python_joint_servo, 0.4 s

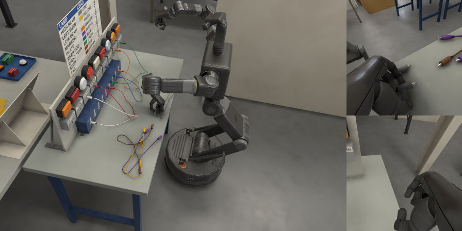R joints 124 73 -92 121 -104 89 -88, 448 -320 280, 21 27 -94, 78 -63 -1, 12, tips 17 28 106, 17 66 108, 6 44 74, -10 40 66, -21 39 59. L joints 105 28 -128 108 -67 95 67, 318 244 8, 9 44 -89, 98 -20 0, 2, tips 18 -34 105, 18 -58 107, 7 -44 63, -10 -41 57, -22 -41 52. Torso joints 277. Base. Camera 57 1428 1299, 8 -68 -73, -98 -20 8
right.servo_j([2.171, 1.268, -1.612, 2.114, -1.818, 1.556, -1.534])
right.gripper.move(0.012)
right.move_thumb(0.017, 0.028, 0.106)
right.move_index(0.017, 0.066, 0.108)
right.move_middle(0.006, 0.044, 0.074)
right.move_ring(-0.010, 0.040, 0.066)
right.move_little(-0.021, 0.039, 0.059)
left.servo_j([1.828, 0.489, -2.237, 1.877, -1.161, 1.660, 1.169])
left.gripper.move(0.002)
left.move_thumb(0.018, -0.034, 0.105)
left.move_index(0.018, -0.058, 0.107)
left.move_middle(0.007, -0.044, 0.063)
left.move_ring(-0.010, -0.041, 0.057)
left.move_little(-0.022, -0.041, 0.052)
torso.move(0.277)
base.move(0.000, 0.000, 0.000)

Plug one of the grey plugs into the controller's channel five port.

right.servo_j([2.150, 1.270, -1.600, 2.117, -1.826, 1.554, -1.532])
right.move_thumb(0.017, 0.027, 0.106)
right.move_index(0.017, 0.067, 0.108)
right.move_middle(0.006, 0.044, 0.075)
right.move_ring(-0.010, 0.040, 0.065)
right.move_little(-0.022, 0.039, 0.059)
left.servo_j([1.999, 0.464, -2.156, 1.955, -1.159, 1.791, 1.019])
left.gripper.move(0.000)
left.move_thumb(0.019, -0.040, 0.102)
left.move_index(0.020, -0.051, 0.103)
left.move_middle(0.007, -0.045, 0.063)
left.move_ring(-0.010, -0.043, 0.056)
left.move_little(-0.021, -0.041, 0.051)
torso.move(0.280)
